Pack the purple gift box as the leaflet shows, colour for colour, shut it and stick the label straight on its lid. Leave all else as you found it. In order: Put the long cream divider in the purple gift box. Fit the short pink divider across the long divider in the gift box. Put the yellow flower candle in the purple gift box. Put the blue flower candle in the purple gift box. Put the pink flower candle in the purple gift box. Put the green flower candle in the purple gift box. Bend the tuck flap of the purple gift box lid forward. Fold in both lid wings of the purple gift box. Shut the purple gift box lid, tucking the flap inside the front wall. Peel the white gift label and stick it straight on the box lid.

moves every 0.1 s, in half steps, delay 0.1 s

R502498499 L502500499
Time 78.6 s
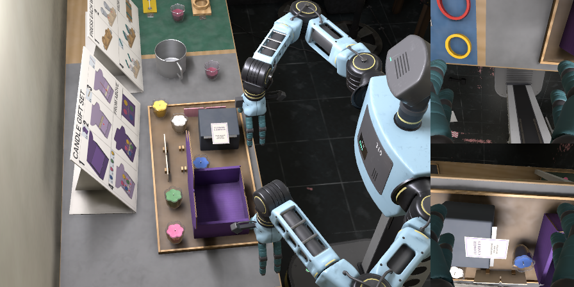C552 R537883564500600500519500402112t519434631i519566631m481566631r481434631e575838629 L542879460500600500481500598112t519566631i519434631m481434631r481566631e591833402

R502494499 L502494499
R502482499e497484499 L502482499e498482501
R502464499e497466499 L503462501e498466501
R502444499e497452499 L503444501e498452501
R503436501e497448499 L504438500e498446501
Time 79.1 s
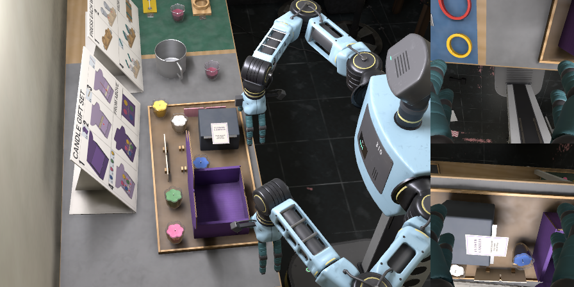C552 R537880564500600500519500402112t519434631i519566631m481566631r481434631e575834629 L542875460500600500481500598112t519566631i519434631m481434631r481566631e591829402

R503440501e497448499 L504440498e498446501
R503446501e497448499 L502446499e498448501
R502452499e497452499 L502452499e498452501
R502452499e497454499 L502454499e498454501
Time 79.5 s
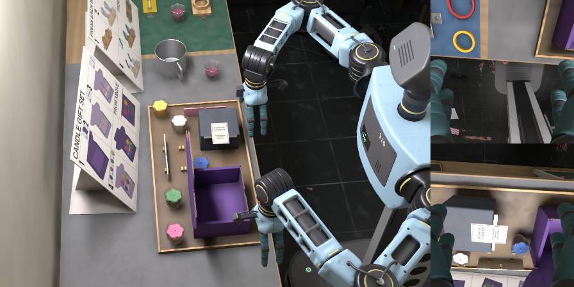C552 R537870564500600500519500402112t519434631i519566631m481566631r481434631e575825629 L542866460500600500481500598112t519566631i519434631m481434631r481566631e591820402

R504454498e497454499 L502454499e498454501
R504458498e499454498 L502458499e500456500
R504468498e500460500 L502468499e500462500
hold
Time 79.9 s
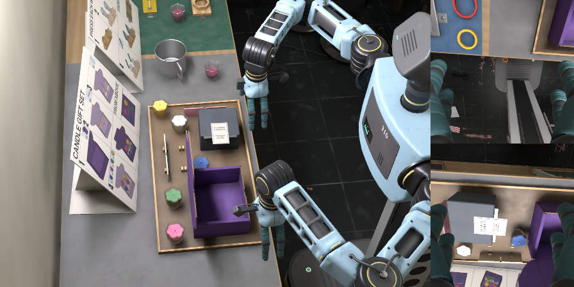C552 R537863564500600500519500402112t519434631i519566631m481566631r481434631e575818629 L542859460500600500481500598112t519566631i519434631m481434631r481566631e591813402

hold
hold
hold
B501499500
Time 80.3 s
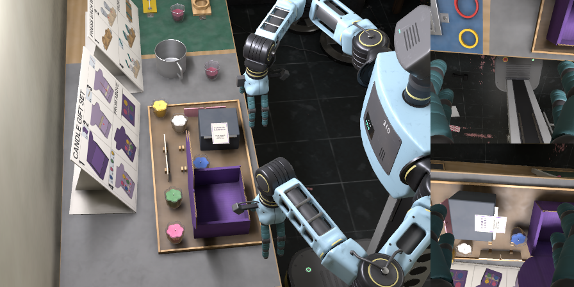C552 R537862564500600500519500402112t519434631i519566631m481566631r481434631e575817629 L542857460500600500481500598112t519566631i519434631m481434631r481566631e591811402

R503498501 B507494497
B518484491
L497500504 B530474486
B537468483
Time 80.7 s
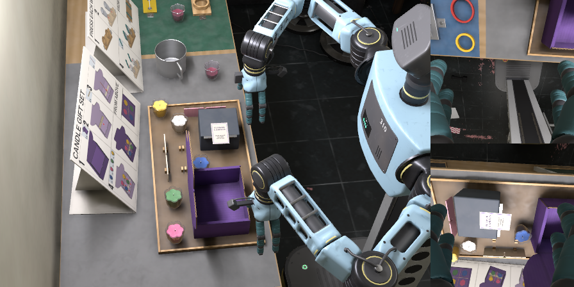C552 R532861569500600501517501401112t519434631i519566631m481566631r481434631e569817635 L534857465500600501483499599112t519566631i519434631m481434631r481566631e581811408

B539467483
B534471485
B524479489
B511490494
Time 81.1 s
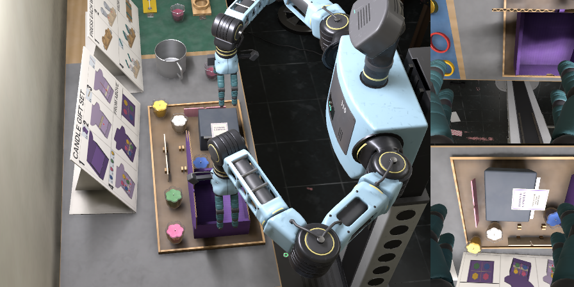C552 R515863586501600499512499401112t519434631i519566631m481566631r481434631e559817648 L513858482501600499488501599112t519566631i519434631m481434631r481566631e560811420

hold
hold
hold
hold
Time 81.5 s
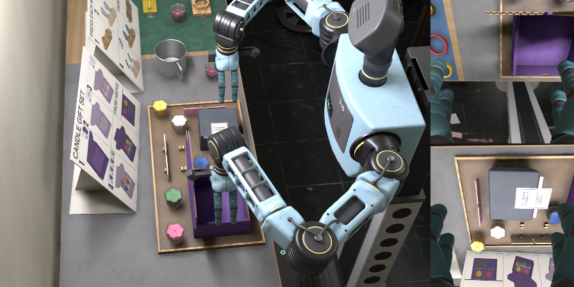C552 R517861585500600500512500401112t519434631i519566631m481566631r481434631e559817648 L515857480500600500488500599112t519566631i519434631m481434631r481566631e560811420

hold
hold
hold
hold
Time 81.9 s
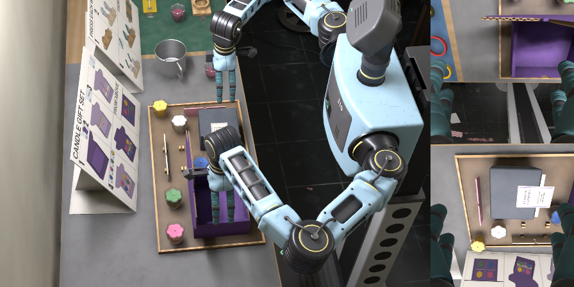C552 R516862586500600500512500401112t519434631i519566631m481566631r481434631e559817648 L514857482500600500488500599112t519566631i519434631m481434631r481566631e559811420

hold
hold
hold
hold
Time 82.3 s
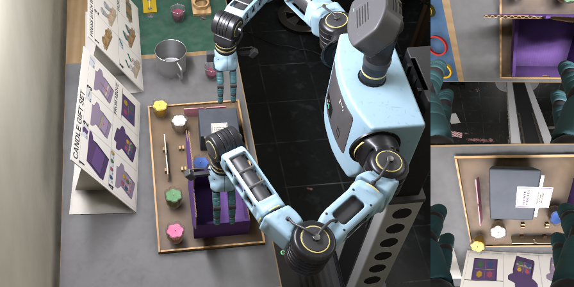C552 R516862586500600500512500401112t519434631i519566631m481566631r481434631e558817648 L514857481500600500488500599112t519566631i519434631m481434631r481566631e559811420

hold
R504498496497500499500
R508500485492498497500
R513502467480494492500
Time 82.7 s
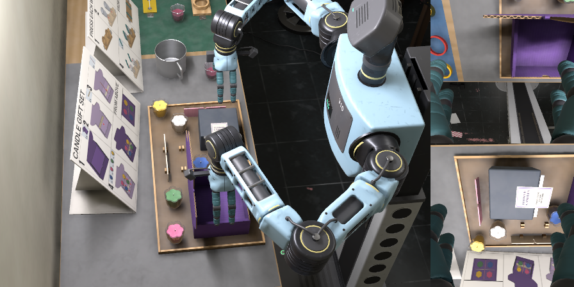C552 R516862585501600499512498401112t519434631i519566631m481566631r481434631e559817648 L514857481500600500488500599112t519566631i519434631m481434631r481566631e559811420

R521502443465492488500
R527498420450490485500
R532488399435492481500e506502504
R530470382420494479500e505498502
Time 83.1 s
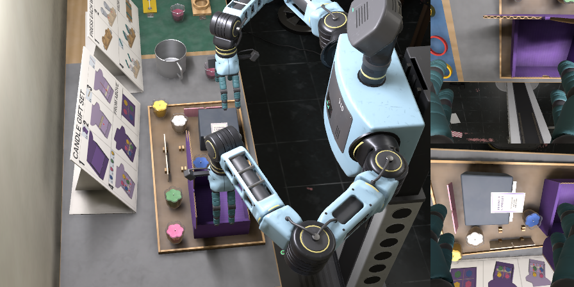C552 R520862573509597475516474405112t519434631i519566631m481566631r481434631e559818648 L514857481500600500488500599112t519566631i519434631m481434631r481566631e559811420

R523446368406502478500
R506416365395514479500
R479390372386530479500e515508508
R440368394385548479500e515504508
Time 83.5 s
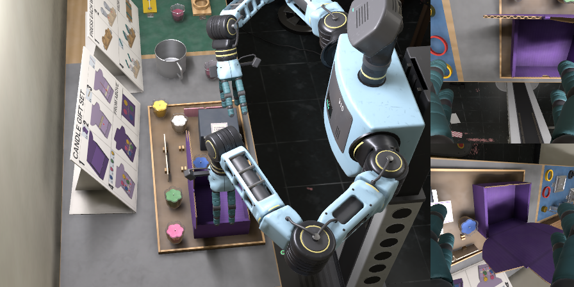C552 R522850550517568429506427432112t519434631i519566631m481566631r481434631e560818649 L514857481500600500488500599112t519566631i519434631m481434631r481566631e559811420

R395360425386570479500e514506506
R356372458396590471500e508510503
R333408479410602458500e493522495
R325462494426608441500e474526484
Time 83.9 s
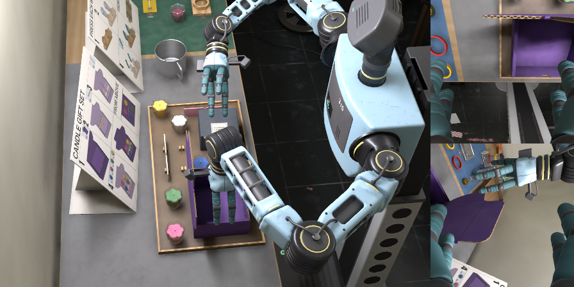C552 R502828539485516402476404488112t519434631i519566631m481566631r481434631e561819649 L514857481500600500488500599112t519566631i519434631m481434631r481566631e559811420

R330524509442610424500
R345590526462610410500
R378650543480608398500e461550466
R425698555499602391500e463554462
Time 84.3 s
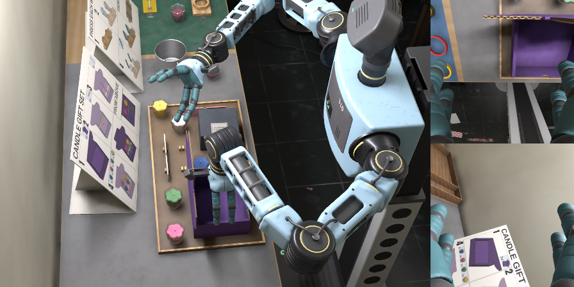C552 R474836542436510424444427538112t519434631i519566631m481566631r481434631e555825645 L514857481500600500488500599112t519566631i519434631m481434631r481566631e559811420

R470692547529582405500e455544455
R507644519560544428500e445530447
R531588500584506445500e436510443
R535550530591486445500e441476453
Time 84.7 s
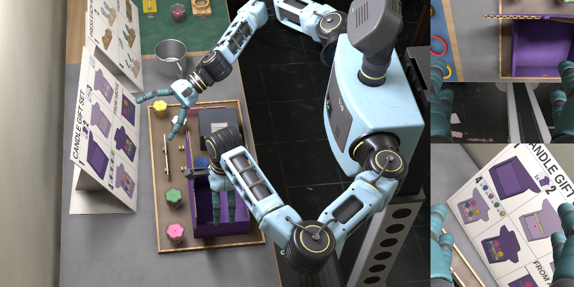C552 R470863548429555457430445545112t519434631i519566631m481566631r481434631e548831638 L514857481500600500488500599112t519566631i519434631m481434631r481566631e559811420

R534522577589482440500e454442471
R538496611580482436500e469424487
R548474619565480434500e483420497
R558456607551478437500e491426500
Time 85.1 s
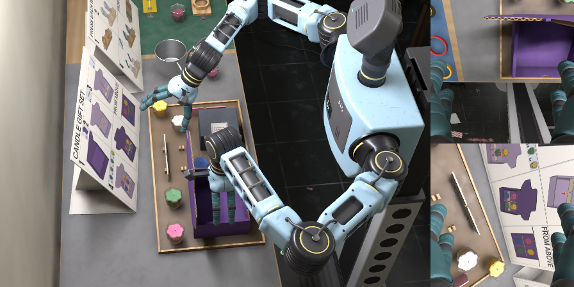C552 R476866563457589484410458513112t519434631i519566631m481566631r481434631e542821636 L514857481500600500488500599112t519566631i519434631m481434631r481566631e559811420

R563444589539476440500e496432500 Le499496503
R563440572527476446500e499440498
R559442555519478453500e498450496
R550448542513480462500e502460499
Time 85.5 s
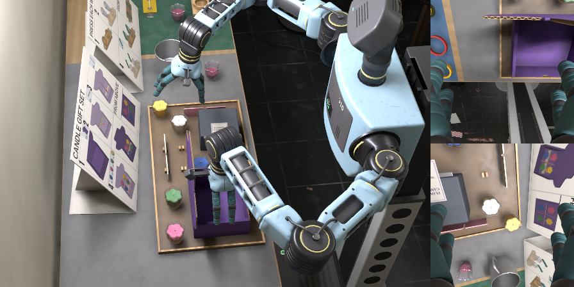C552 R487858576487599497401487495112t519434631i519566631m481566631r481434631e543811636 L514857481500600500488500599112t519566631i519434631m481434631r481566631e559811420

R537458529508484471500
R525472519504490482500
hold
hold
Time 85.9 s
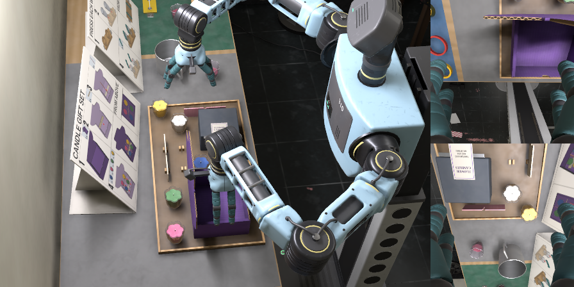C552 R492852580499600500401499488112t519434631i519566631m481566631r481434631e543808636 L514857481500600500488500599112t519566631i519434631m481434631r481566631e559811420

hold
hold
hold
hold
R504498498
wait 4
R503498501 L505500506504498498500
L513504518513494496500
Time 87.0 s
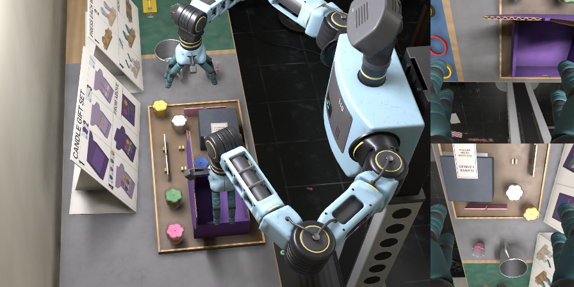C552 R492852580500600500401500488112t519434631i519566631m481566631r481434631e543808636 L514857481500600500488500599112t519566631i519434631m481434631r481566631e559811420

L525508537526486489500e511506490
L539508556541478484500e517508485
R504498498 L552502577555466475500e521514480
L563488596569454463500e527518478
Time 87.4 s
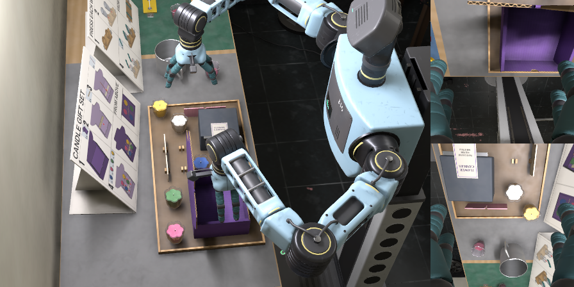C552 R492852580500600500401500488112t519434631i519566631m481566631r481434631e543808636 L518859488506599515479486597112t519566631i519434631m481434631r481566631e561813418

L569468611581440451500e534524474
L566440619590424435500e543526470
L552410617598410415500e552526465
L526382601602396395500e560524463
